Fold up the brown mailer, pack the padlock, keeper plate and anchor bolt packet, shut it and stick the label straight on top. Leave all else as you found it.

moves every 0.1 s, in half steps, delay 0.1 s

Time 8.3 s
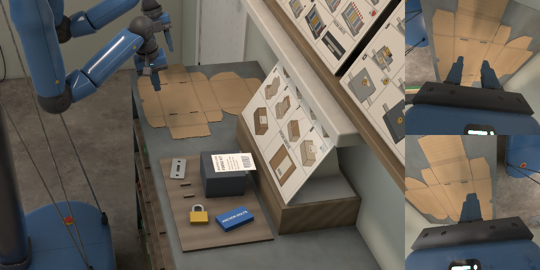C536 R469753659517597518404521481000e401727602 L472751714527595485594478527040e384727705

hold
hold
L520520473490502503500
L540540448480504508500
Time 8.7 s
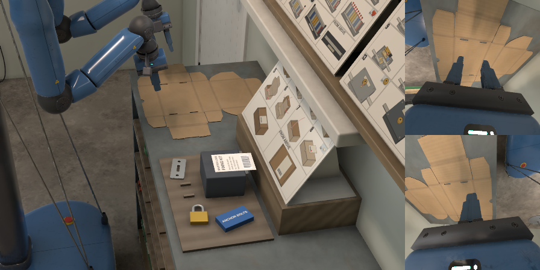C536 R469753659517597518404521481000e401727602 L472751713527595484594478527040e384727705

L546548442478506509500
L546548442478506509500
L545546439478506509500
L545544439478506509500
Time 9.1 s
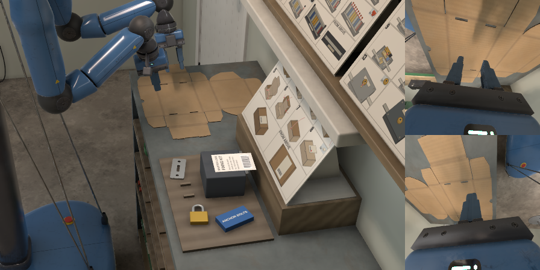C536 R469753659517597518404521481000e401727602 L482762700519593467596490525040e393725706

L541546444476506508500
L537546449478504509500
L525548466485502505500
L514548484
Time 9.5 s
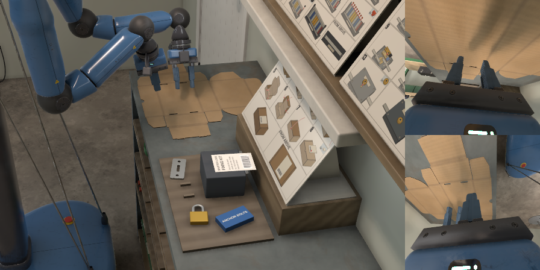C536 R469753659517597518404521481000e401727602 L491774687510587451598501522040e406721706

L505544493
R493504502 L501534498
R466526513501500498500 L499518502
R438552527 L493514502
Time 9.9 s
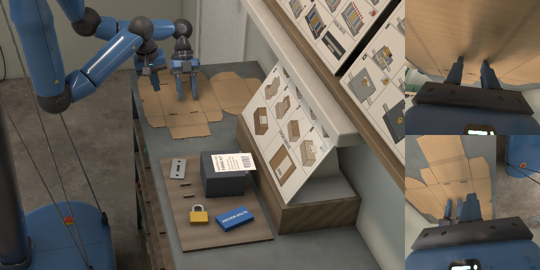C536 R467754660518597518404521481000e401727602 L492780687511586451598500522039e407720706

R427564532501502498500 L470514502502500501500
R427564533501502496500 L439514504
R425562533501500496500 L422514504
R421562531501500496500 L423514502501502503500
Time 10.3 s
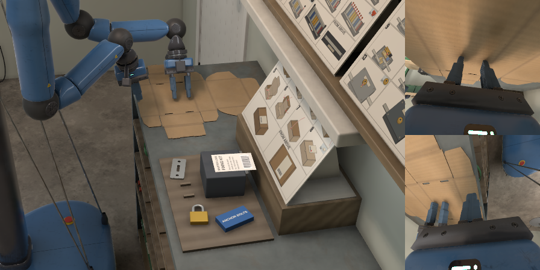C536 R449770667520596518404524482000e392727592 L484780687512586451597499522039e397724706

R423562532 L451518502
R430558530501500498500 L483522500
R459536519
R488512509502500501500
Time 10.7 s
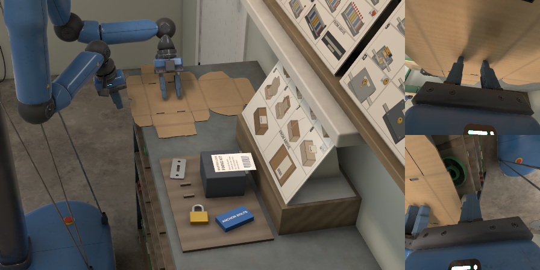C536 R435781673523596518405526482000e392727588 L479780688512586451598499522039e393725705

hold
hold
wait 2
R504500501
R506500502
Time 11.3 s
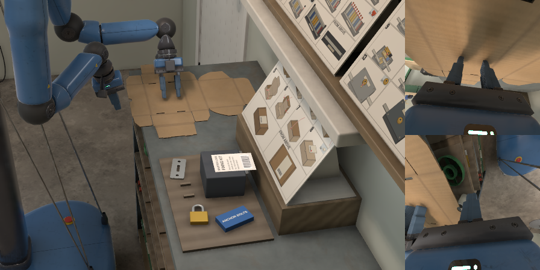C536 R434782673522596519405526483000e392727588 L479780688512586451598499522039e393725705

R505500504
hold
hold
R502500501
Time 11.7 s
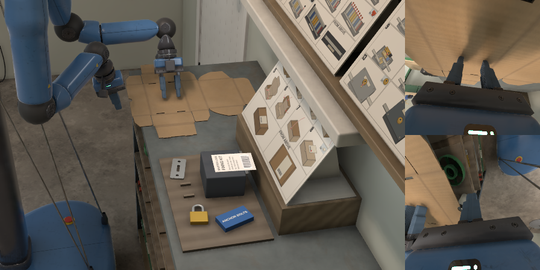C536 R435782674522596519405526483000e392727588 L479780688512586451598499522039e393725705

L492512499
L492494499
L501482498
L520480497
L522492497
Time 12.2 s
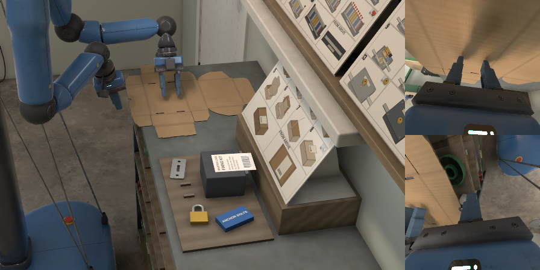C536 R435782674522596519405526483000e392727588 L479778687511587451598500521040e393725705

L511508500
L502520501
L502522501
L500516500
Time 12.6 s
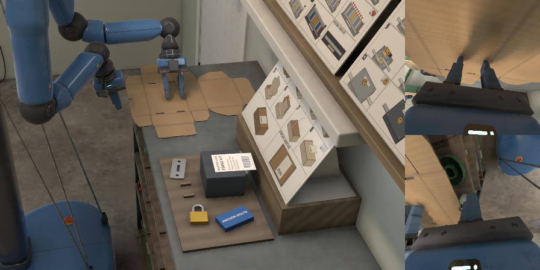C536 R435782674522596519405526483000e392727588 L481780687511587451598500521040e396724705

hold
L495514502
L487512502
L478512503
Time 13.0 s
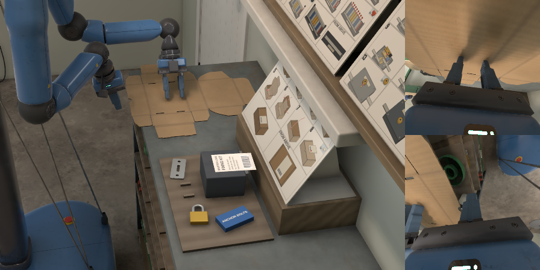C536 R435782673522596519405526483000e392727588 L481780687511586451598499521040e395724705

L471514503
L476516502
L485520501
L492522499
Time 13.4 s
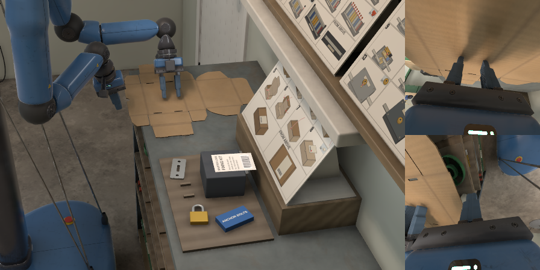C536 R435782674522596519405526483000e392727588 L478780688512586451598499522039e393725705

L494522500
hold
hold
R517516506500502500500
R531528509
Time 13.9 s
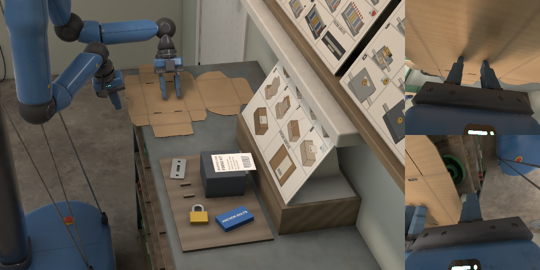C536 R435782674523596519405526483000e393727589 L478780688512586451598499522039e393725705

R533516509500502500500
R529496508
R521480505501500496500
R520468505501502492500
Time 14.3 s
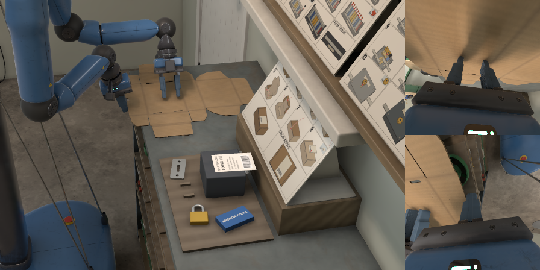C536 R441784675523596519405526484000e393727592 L478780688512586451598499522039e393725705

R527460507504502489500
R541454510507502487500
R558456516512504491500
R570466523517504493500
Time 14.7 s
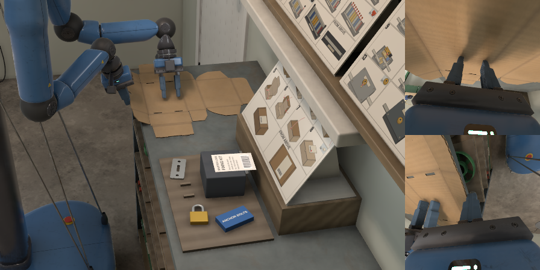C536 R444777676528594521406532484000e393727592 L479780688512586451598499522038e393725705

R574484526524504493500
R568494524525504494500
R555506519519504494500
R541514515513504494500
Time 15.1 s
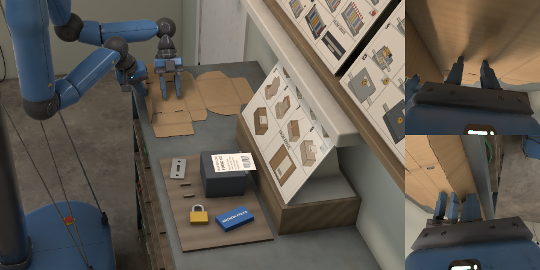C536 R458772680532588535407537492000e394727594 L479780688512586451598499522038e393725705

R526510511
R511502506503504499500
R491490497508518507500
R470482487514534514500
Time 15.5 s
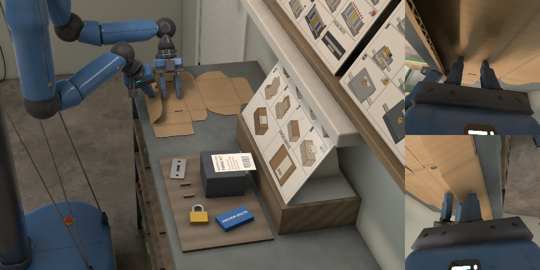C536 R462773681535586539408539497000e394727595 L479780688512586451598499522038e393725705

R461492471517546519500
R463498461518552521515
R476480472518554521500
R486458491516552521530
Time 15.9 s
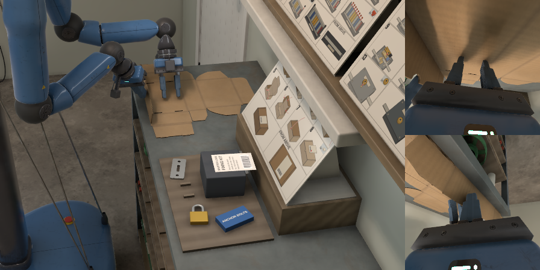C536 R455771676536585538408525531000e389727588 L479780688512586451598499522038e393725705

R494444500517554519500
R495446502515550518500
R497468503509530512500
R499490502
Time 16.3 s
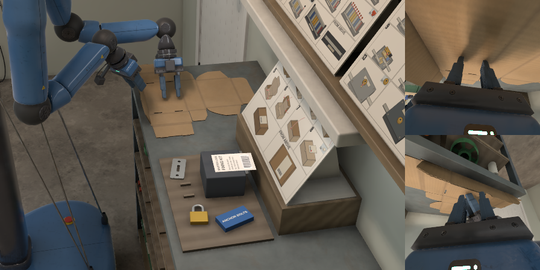C536 R452760674538586534426506567030e390727587 L479780688512586451598499522038e393725705

R502500501
hold
hold
hold
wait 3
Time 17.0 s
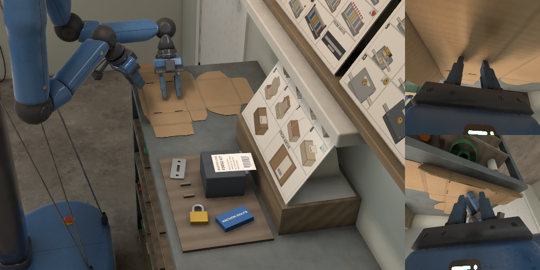C536 R452759674538586533429504570030e390727588 L479780688512586451598499522038e393725705

R521502505503524510513 L502488518501500503485
R541502510507546517526 L513456541502502501474
R548502515508554520500 L530446564506500496500
R546506514508554520536 L530462578511496493470
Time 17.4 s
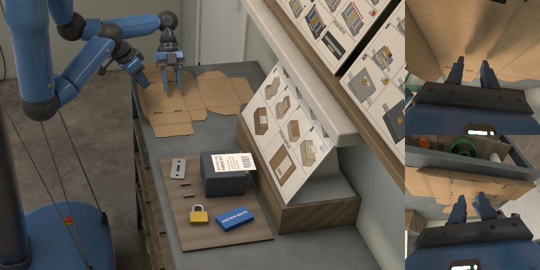C536 R458759676537588528446496584030e393728593 L481774694511587452598499521030e395725706

R544514513508548513500 L529474585512494489500
R541524517502540505500 L532480583514494490491
R541548523496524488500 L545488577519494490500
R539570529488510473500 L559498568521494488500
